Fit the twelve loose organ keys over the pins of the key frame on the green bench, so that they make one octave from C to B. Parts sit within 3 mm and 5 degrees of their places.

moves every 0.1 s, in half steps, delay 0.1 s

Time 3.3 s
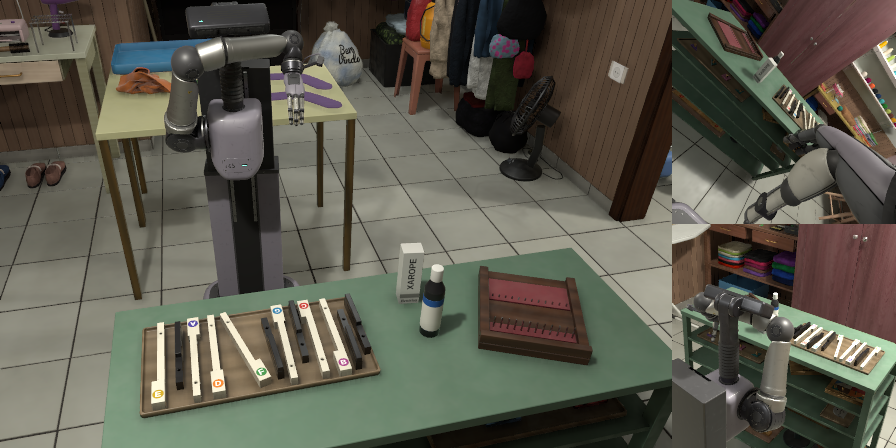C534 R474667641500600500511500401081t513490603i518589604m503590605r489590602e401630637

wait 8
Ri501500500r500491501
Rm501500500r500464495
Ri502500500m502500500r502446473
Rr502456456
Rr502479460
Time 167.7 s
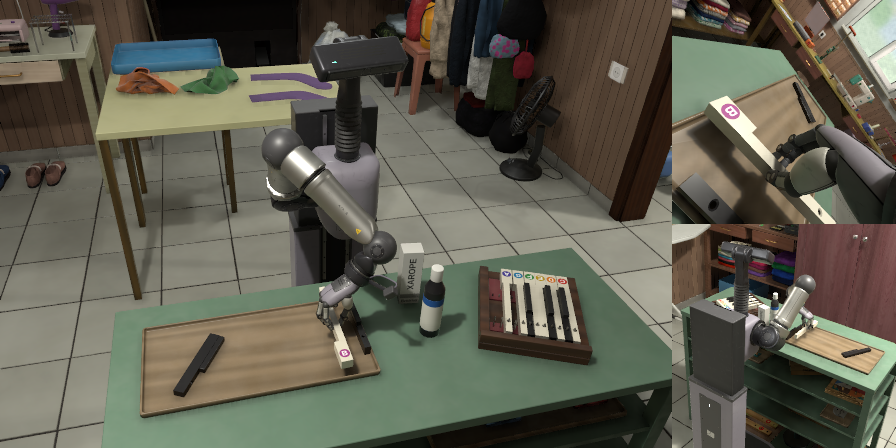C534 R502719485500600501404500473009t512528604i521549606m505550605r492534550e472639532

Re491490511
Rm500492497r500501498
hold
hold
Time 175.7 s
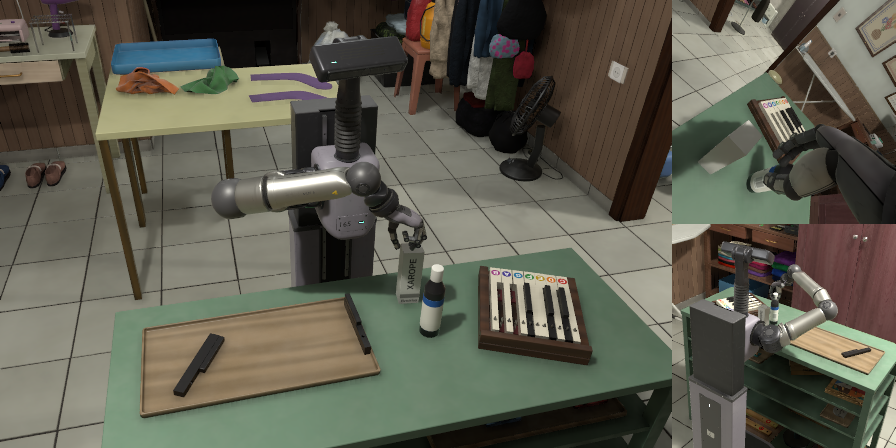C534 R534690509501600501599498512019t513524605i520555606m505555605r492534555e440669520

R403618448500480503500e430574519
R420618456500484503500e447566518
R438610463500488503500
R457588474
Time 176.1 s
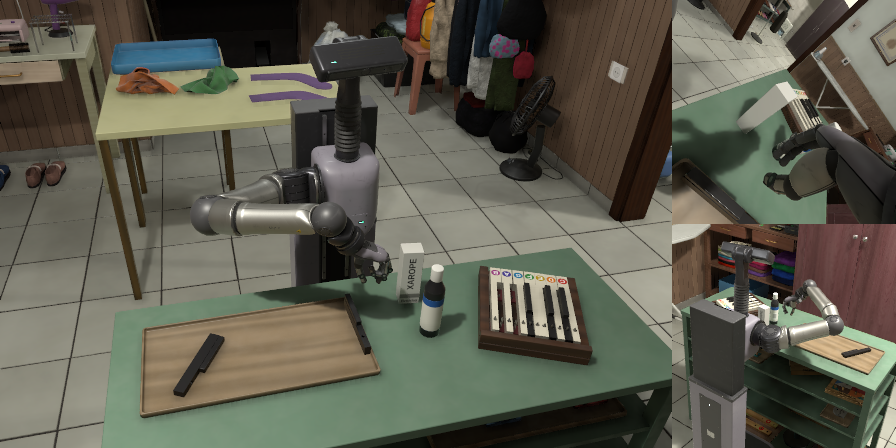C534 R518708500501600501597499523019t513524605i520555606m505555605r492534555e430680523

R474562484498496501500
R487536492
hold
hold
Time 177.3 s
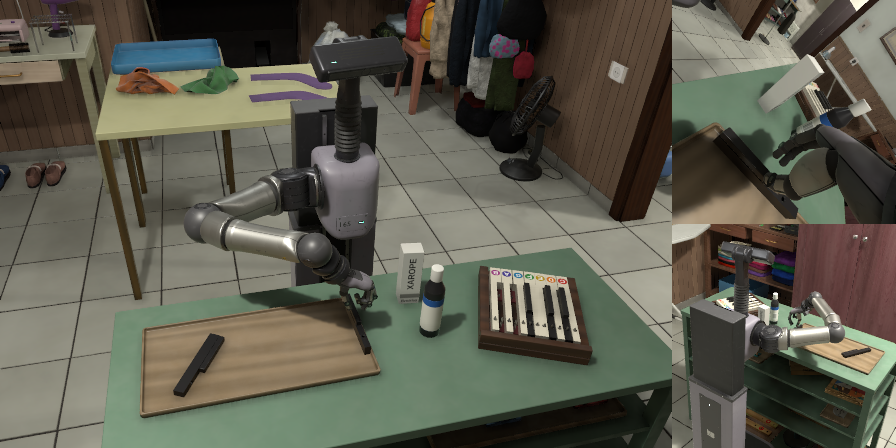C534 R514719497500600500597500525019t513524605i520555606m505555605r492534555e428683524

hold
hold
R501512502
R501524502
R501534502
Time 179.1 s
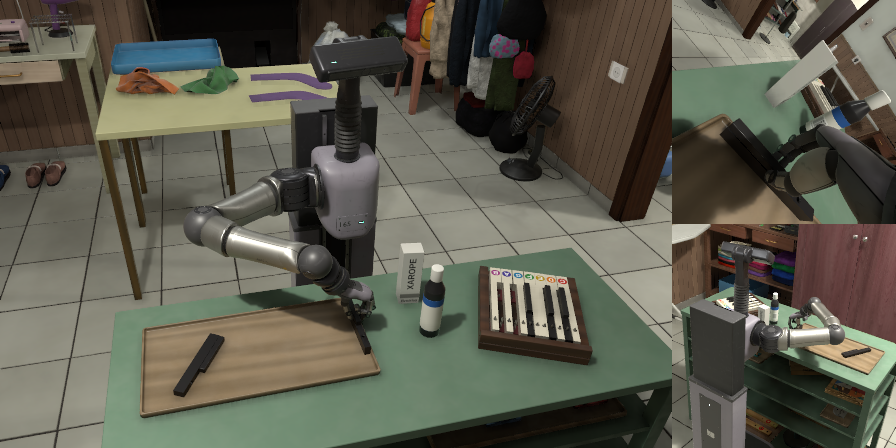C534 R514727497500600500597500525010t513527605i520549606m505550606r492534555e427685524

Rt501510496i499496498m500497498r500500499
Rt501516494i498494497m500495497r500500497
Rt502517494i498492497m499494497
R501492502t501515495m499493497
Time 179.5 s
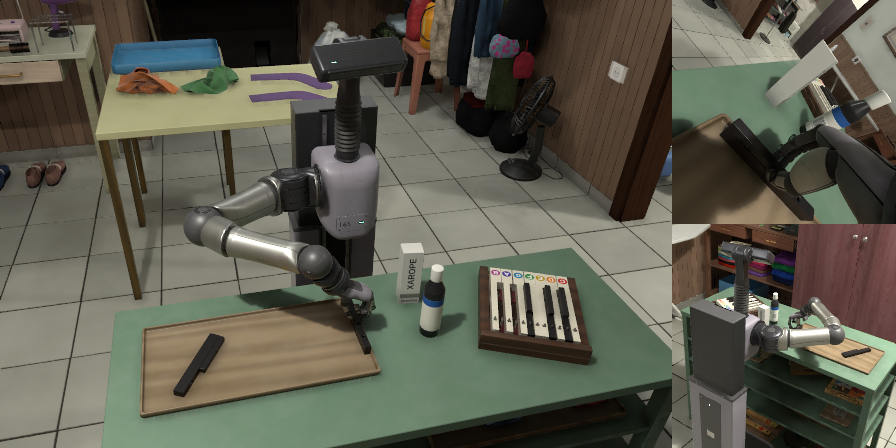C534 R514727497500600500597500525008t513529604i520549605m506550605r492534553e427685524

R501480502r500500498
R501462502r500500498
R503440500r500500498
R502430503e506482498
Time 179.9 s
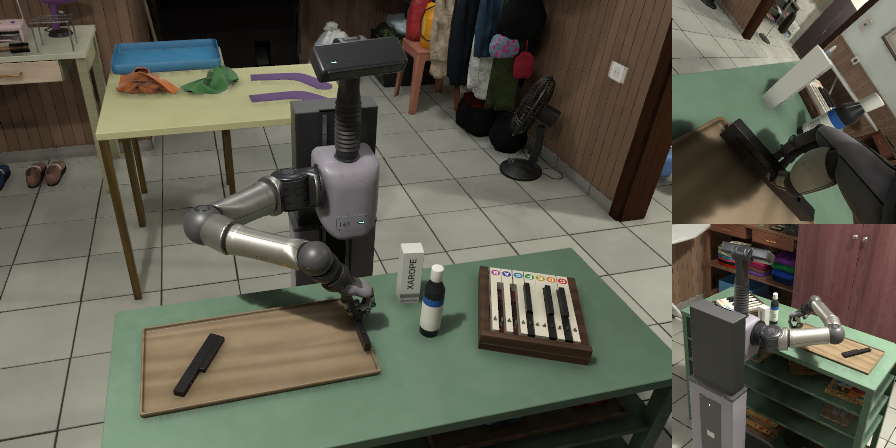C534 R514722497500600500597500525008t512529604i520549605m505550605r492534551e428684524

R502428503t502515495r500500498
R502444503
R501464502
Rr500501498
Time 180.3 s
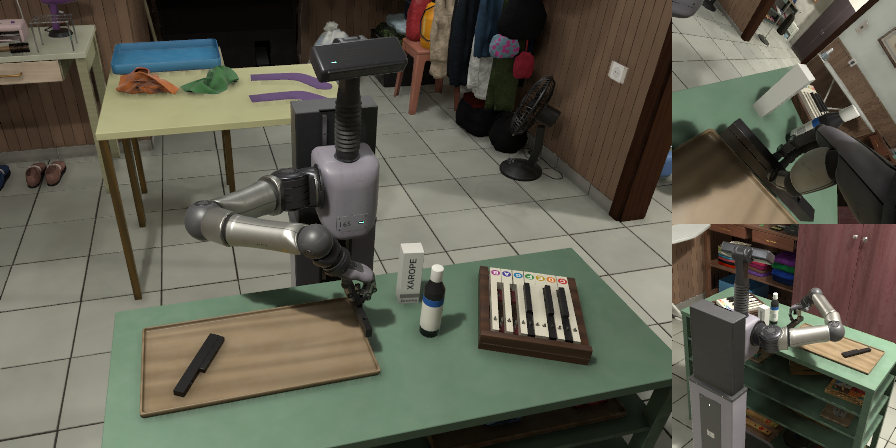C534 R514712497500600500597500525008t513529604i520549605m505550605r492534549e429681524

hold
hold
hold
R507484500r500501499
R514466500
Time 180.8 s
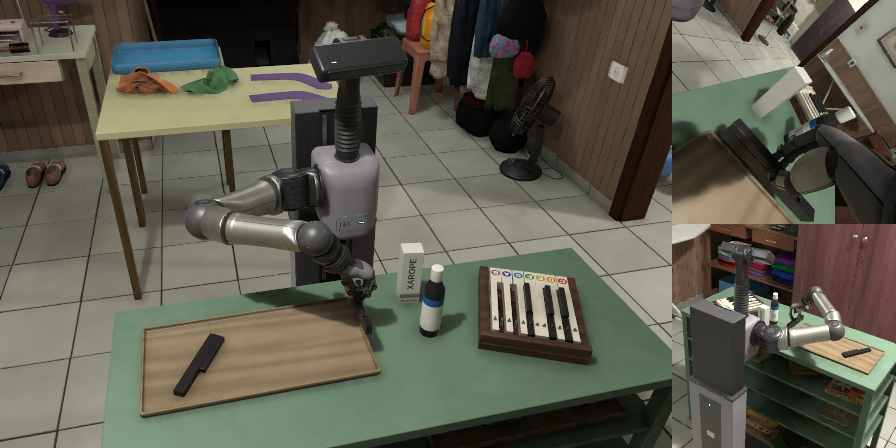C534 R514712497500600500597500525008t513529604i520549605m505550605r492535547e429681524

R532436500500502500500
R549410500501506502500
R569388501503510500500e565444474
R588372500503514500500e583438472
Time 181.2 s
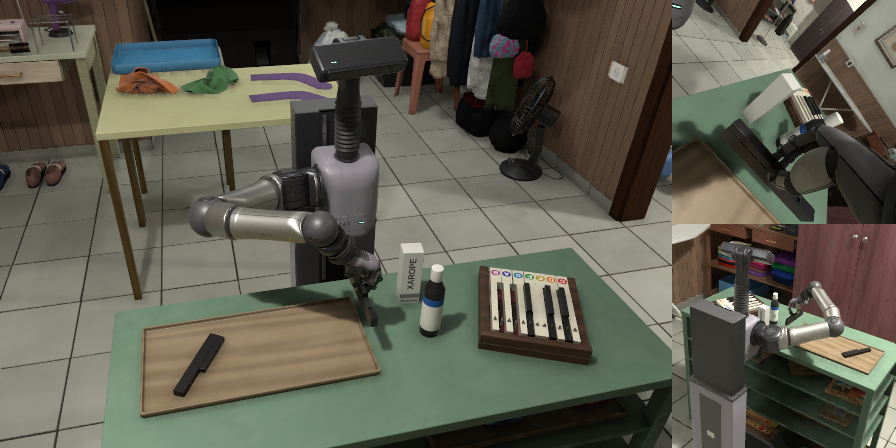C534 R519702497500600500597500524008t513529604i520549605m505550605r492536546e435674521

R603370501504516499500
R618374505504520499500
R633390509503522498500
R647410515503524498500
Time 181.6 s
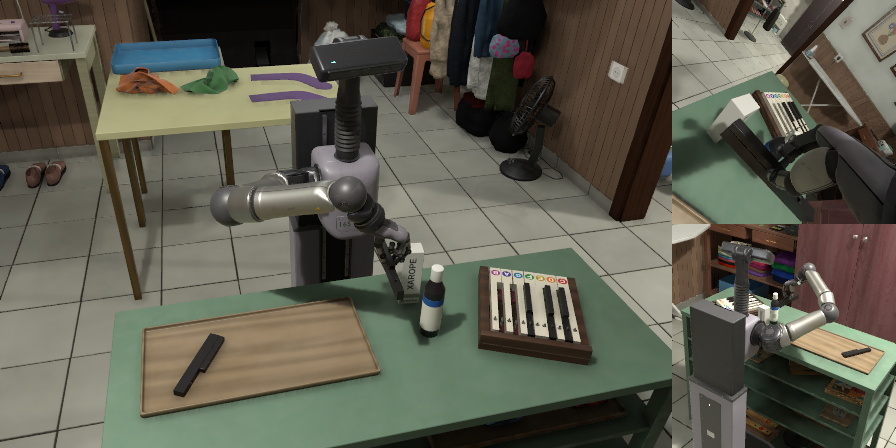C534 R535681497500600503599500514008t513529604i520549605m505550605r492536546e453663517

R659448518503524498500e636452503
R666486521504526499500e635472506
R666528521503524498500
R659560521503524498500
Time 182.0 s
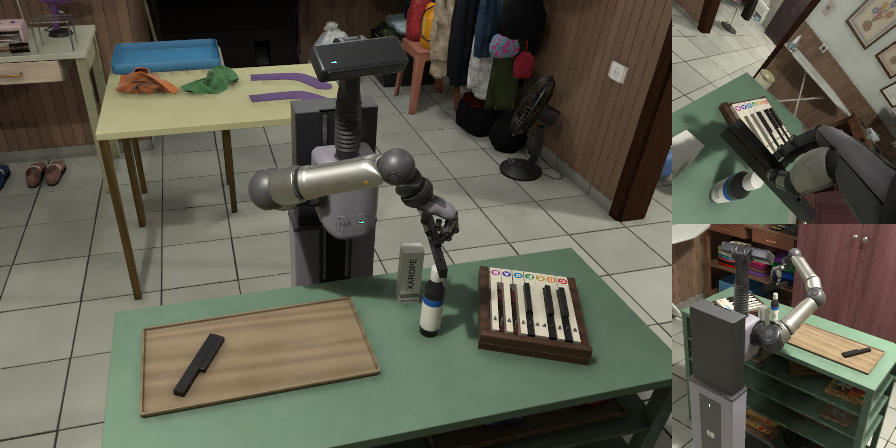C534 R560673499501600506600499501008t513529604i520549605m505550605r492536546e475656518

R649586521503522498500
R640604519503520498500
R632616518503520498500e602544507
R622620515502518496500
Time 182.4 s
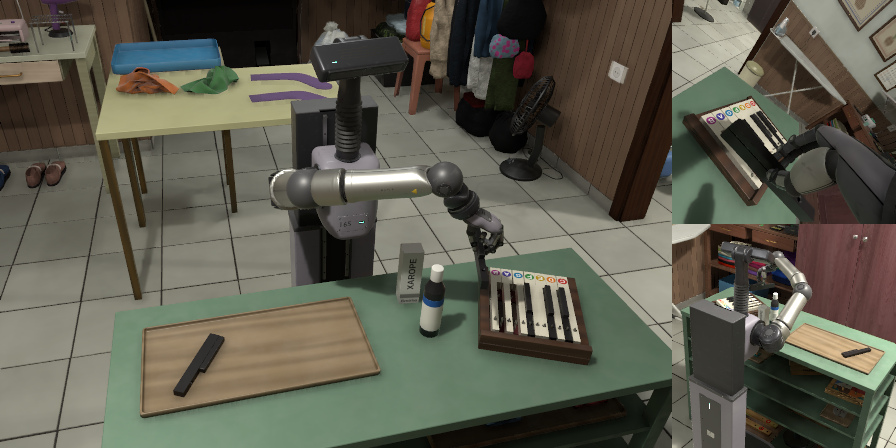C534 R584687503502600508599499489008t513529604i520549605m505550605r492536546e493659520

R607618513500514497500
R590608510500510497500
R565586509499508498500
R542562507
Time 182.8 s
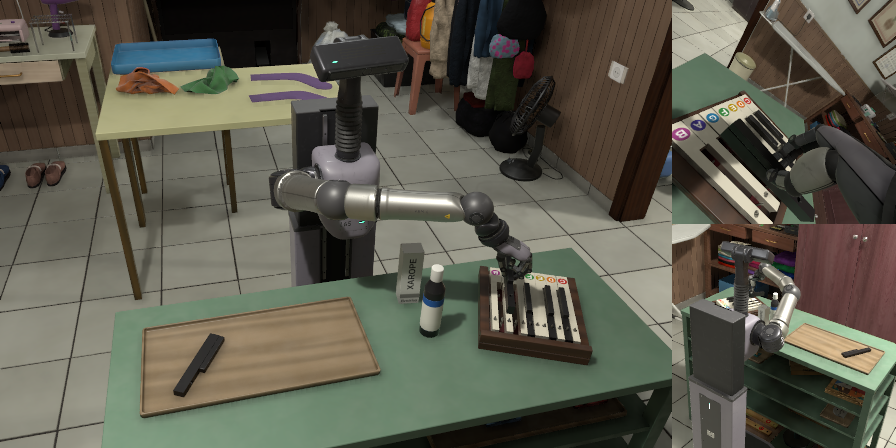C534 R602705504503600509598498481008t513529604i520549605m505550605r492536546e506668522

R522536504
hold
hold
hold
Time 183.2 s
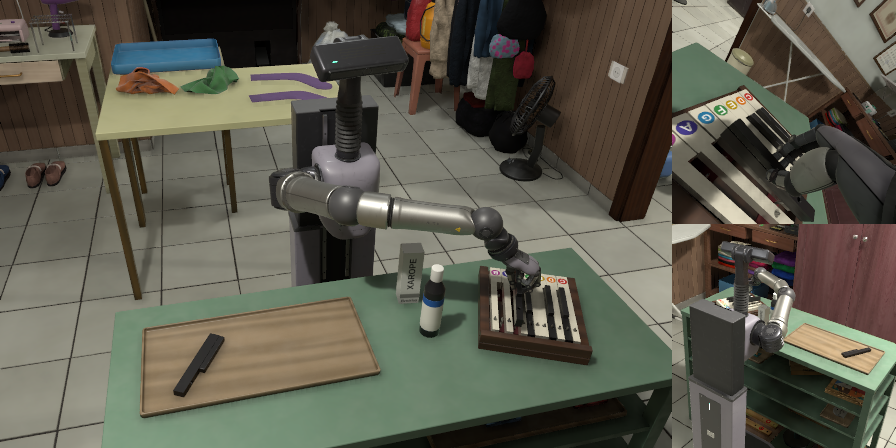C534 R606711505504600508598498479008t513529604i520549605m505550605r492536546e509670523

hold
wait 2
R497498502
hold
hold
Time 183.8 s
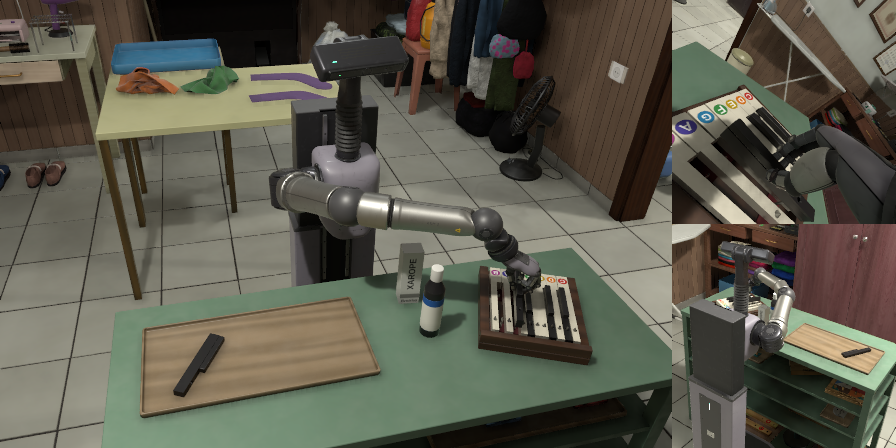C534 R606711505504600508598498479008t513529604i520549605m505550605r492536546e509670523

hold
R498498501
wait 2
R500500500502500499500
R500504500
R502508499
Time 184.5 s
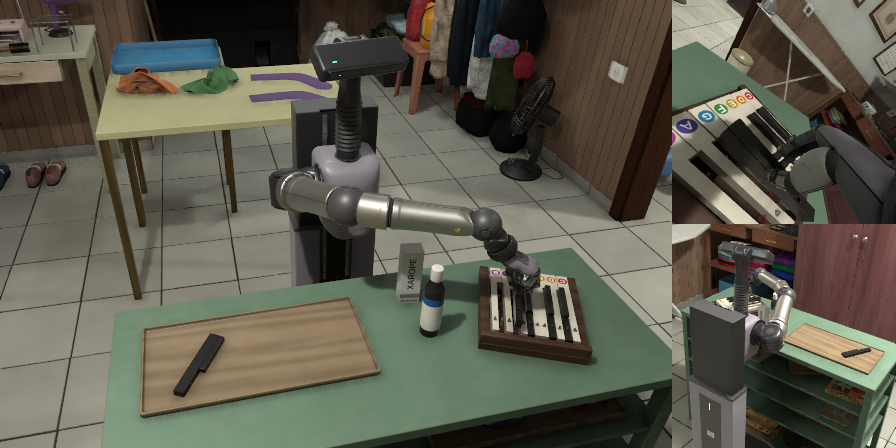C534 R605711505504600508598497479008t513529604i520549605m505550605r492536546e508670522

R502512499
R500514500
R500514500
R500514503
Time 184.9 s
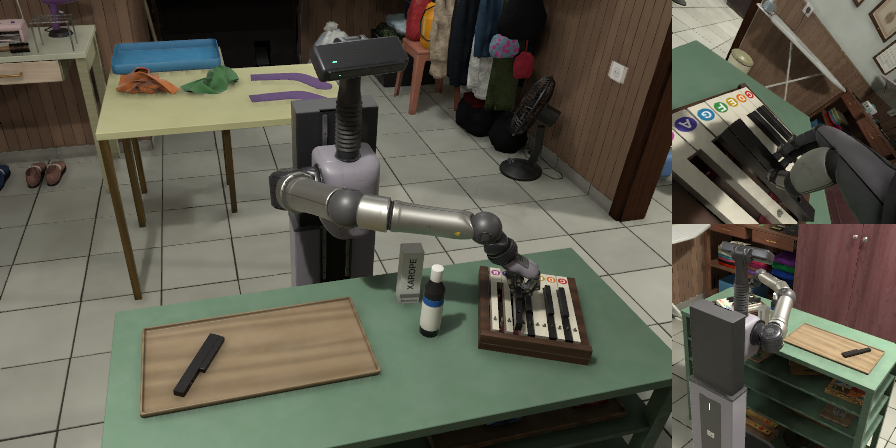C534 R606714505505600509598497479008t513529604i520549605m505550605r492536546e508671522

R500512503
R500512503
R500512503
R500514503
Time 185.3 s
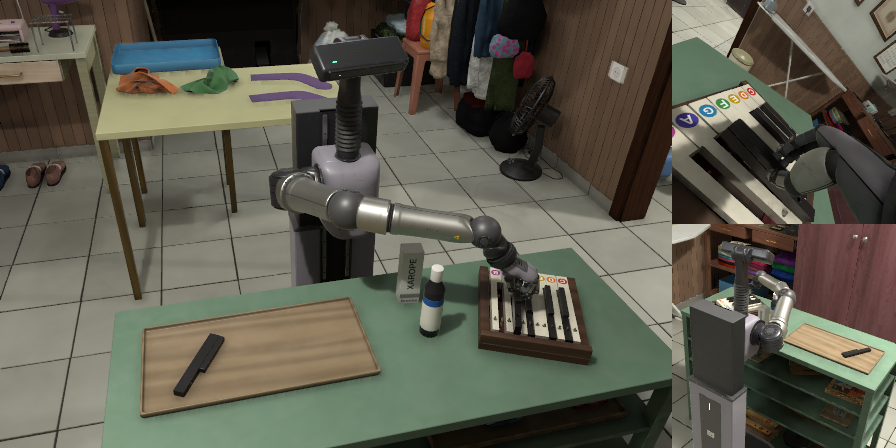C534 R606716505505599509598497479008t513529604i520549605m505550605r492536546e508672522

R500514503498500501500
R500514503497500502500
R499514506494500502500
R499512506493500500500
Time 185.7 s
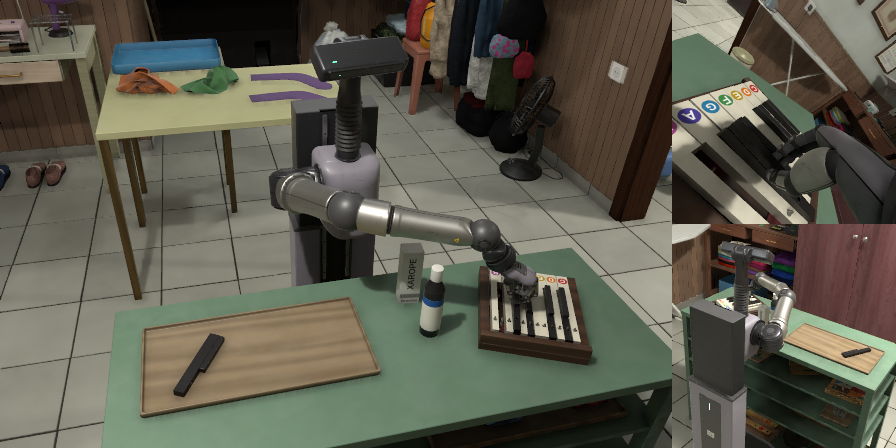C534 R606718505504600508598498479008t513529604i520549605m505550605r492536546e509672522

R499512506491500501500e497500500
R499512506490500502500
R501510504491500501500
R501506504
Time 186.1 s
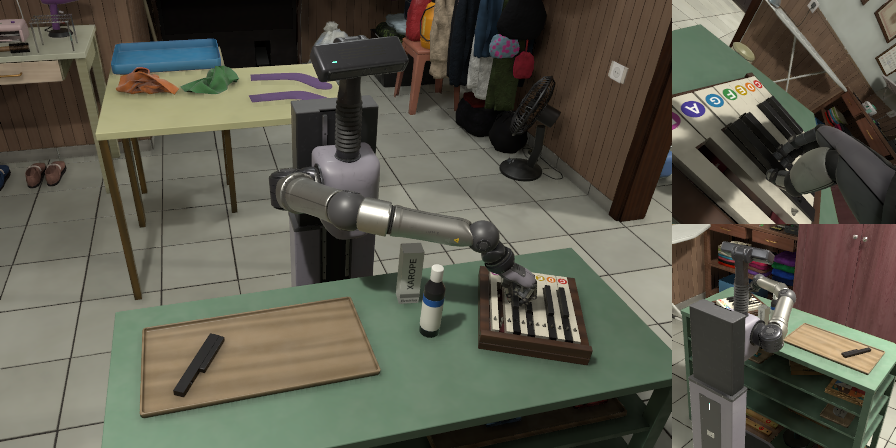C534 R605721505503600503598498479008t513529604i520549605m505550605r492536546e508672522

hold
R500502503498500501500
hold
hold
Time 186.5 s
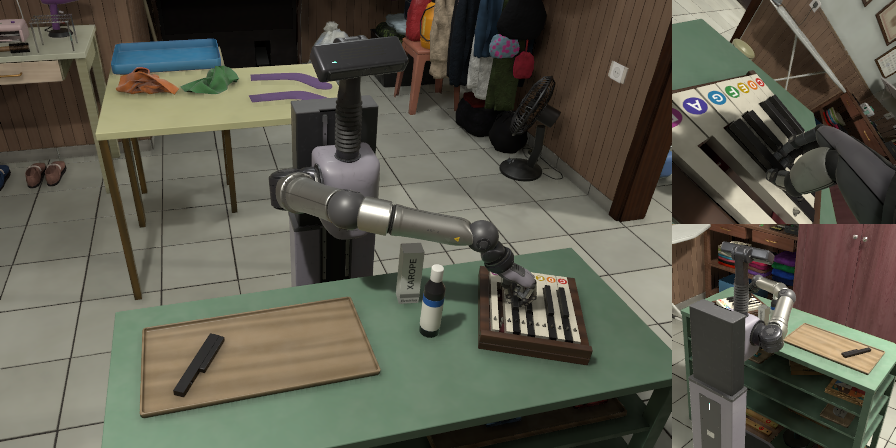C534 R606721505503600501598497479008t513529604i520549605m505550605r492536546e508672522

Rt501512496i499493498m500495498
Rt500505499i500497499m500498499
R501488502t500499500i500501500m500501500
R497468500t500498500i500502500m500502500
